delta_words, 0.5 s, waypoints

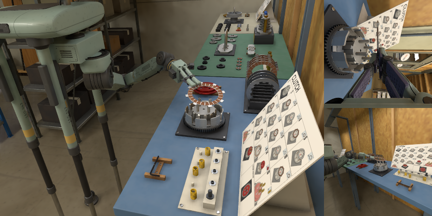R 99 450 991, 47 20 -86, 3 -98 -21, 2. Base. Camera 605, -4 49 87, 100 8 0

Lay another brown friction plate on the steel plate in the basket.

R left 6 down 13 near 8 tipnear 5 tipleft 2 close 2 B500500500
